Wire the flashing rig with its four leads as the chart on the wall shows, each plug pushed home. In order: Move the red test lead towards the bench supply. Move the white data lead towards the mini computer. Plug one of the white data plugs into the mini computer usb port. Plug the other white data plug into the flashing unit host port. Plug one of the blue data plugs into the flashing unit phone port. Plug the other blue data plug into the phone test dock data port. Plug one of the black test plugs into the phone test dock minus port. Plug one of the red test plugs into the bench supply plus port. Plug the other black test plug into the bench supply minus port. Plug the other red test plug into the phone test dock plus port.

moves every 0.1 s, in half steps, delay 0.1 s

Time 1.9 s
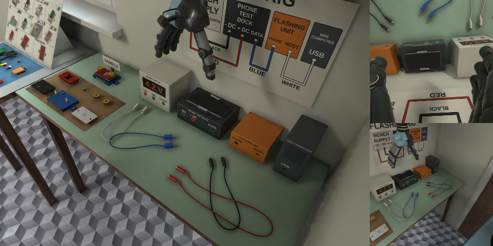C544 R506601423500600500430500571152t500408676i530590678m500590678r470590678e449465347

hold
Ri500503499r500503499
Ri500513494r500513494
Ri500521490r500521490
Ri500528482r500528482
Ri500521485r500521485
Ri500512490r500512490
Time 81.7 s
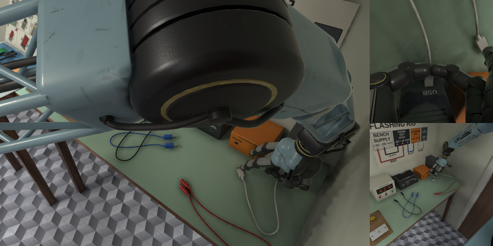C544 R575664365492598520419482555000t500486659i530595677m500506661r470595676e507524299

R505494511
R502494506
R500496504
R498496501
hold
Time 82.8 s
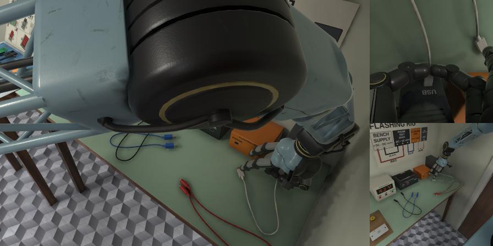C544 R575663365493598521417483554000t500486659i530595677m500506661r470595676e507523298

R509494516
R511494515
hold
hold
R507492517501498497500
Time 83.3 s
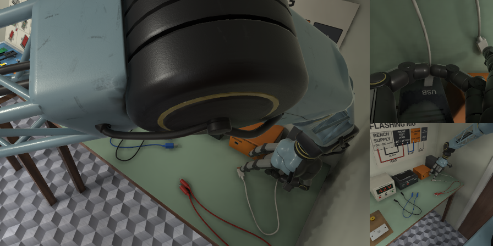C544 R575664365494597522416483552000t500486659i530595677m500507661r470595676e507524297

R506490519500498496500
R506488519
R507488521500498496500
R509492520
hold
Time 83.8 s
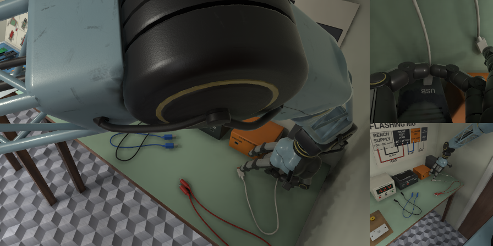C544 R575663365495598521416485552000t500486659i530595677m500506661r470595676e506522297

hold
R507496512
R504498505
R500498500
R497498499
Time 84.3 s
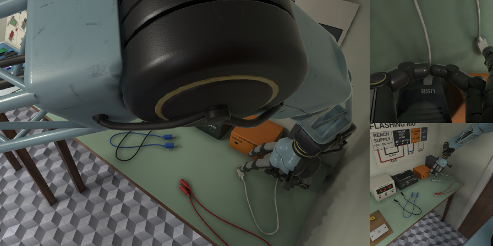C544 R575663365496598522416485551000t500486659i530595677m500506661r470595676e506522297

R497498499
R497500499500500500500
R498500496
hold
Ri500500499
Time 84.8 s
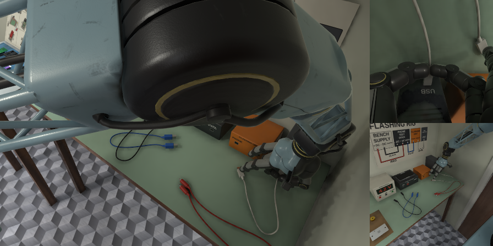C544 R575663365496598522416485551000t500486659i530595677m500506661r470595676e506521297

Rt500512492i500508496m500483487r500507497
R497498497t500502497i500517491m500498495r500520489
R497498499t500495498i500522487m500510498r500522486
Rt500494499m500512499r500520486
Rt500493500i500512491m500513501r500514489
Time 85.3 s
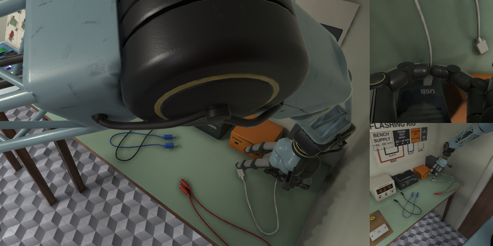C544 R575663365496598522416485551000t500485658i530609669m500508659r470611668e506521297

R499500498t500496500i500510491m500506501
hold
R499498498m500499500
R498486496t500501500
R492472497500496500500
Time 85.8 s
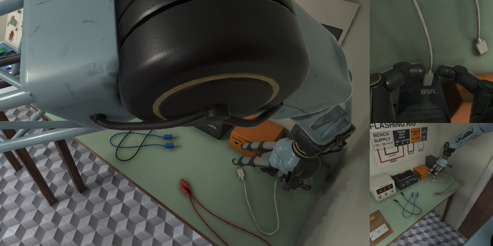C544 R574663365496598522415485551016t500480657i530624657m500518660r470625657e506521296

R472468501494480502500
R447474508491458504500t500499500e493480503
R428488516486440504500m500501500e494484516
R418498516483432505500
R418506518482432503500
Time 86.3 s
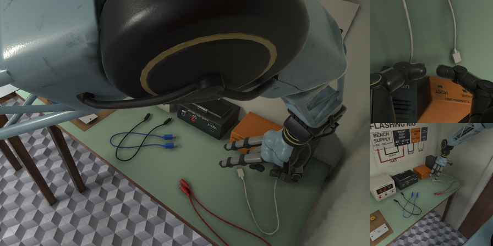C544 R563657366489599513404487523016t500480658i530624657m500518660r470625657e504516297

R427512518483440501500
R453522512489462500500
R481528506496484500500
R497522499
hold
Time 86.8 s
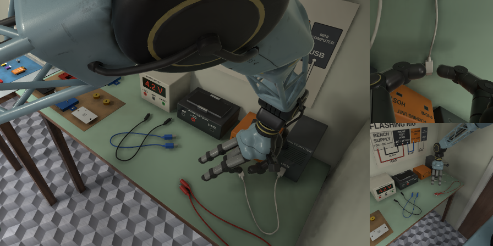C544 R551662368487599499401487489017t500479658i530624657m500519660r470625657e503514305

R498500501
hold
R500504500
R502516499
R502528499
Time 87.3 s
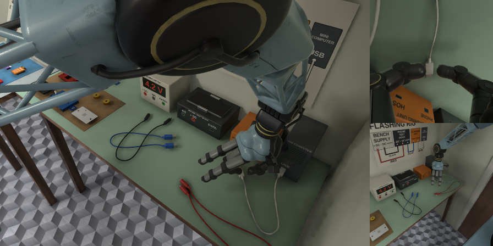C544 R551662368487599499401487489017t500479658i530624657m500519660r470625657e503515305

R502536499
R499532498500498500500
R497520499
R500508500500500500500
hold
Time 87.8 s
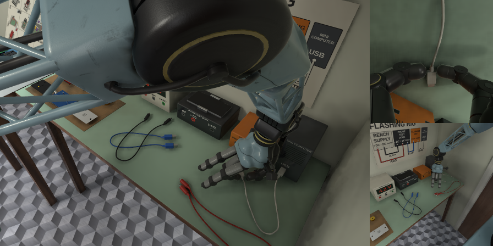C544 R551669368487599499402486489016t500480657i530624657m500519660r470625657e505520306

Rt500501501m500498500
Rt500504501m500495500
hold
Rm500495500
Rt500498501m500499500
Rt500499500i500500501m500497498r500498501
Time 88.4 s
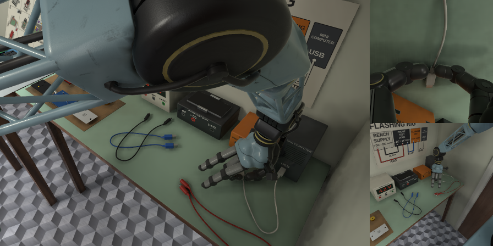C544 R551670368487599499402487489007t500484657i530624657m500514660r470625657e505520307

Rt500502499i500497503m500494497r500494505
Rt500503499i500493506r500493506
R498500501i500493506m500495498r500492506
Ri500492506r500492506
Rt500503499i500492506m500495498r500492506
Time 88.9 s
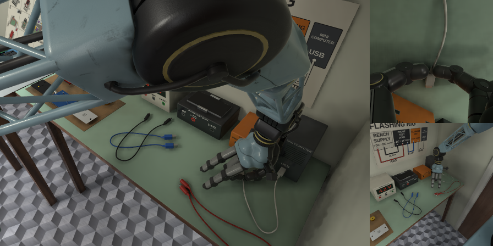C544 R551670368487599499402486489005t500483657i530619662m500512659r470616664e505520307

R500496500i500492506r500492505
R500488500t500504499i500492505r500492505
R500476500i500492505m500494498r500492505
R498470501i500492505r500492505
R498480501i500492505r500492505
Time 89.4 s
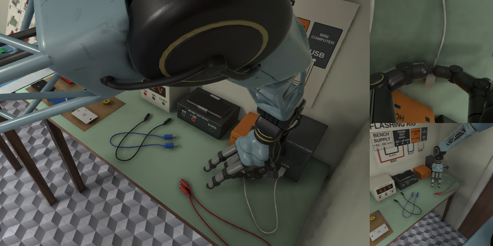C544 R551667368486599499402486489005t500484657i530608669m500512659r470606670e505518306

R500492500t500505498i500492505m500494497r500493504
hold
hold
R500492500500508500500t500506497i500499500m500491496r500500499
R501482502500520500500t500511494i500502498m500484491r500502498
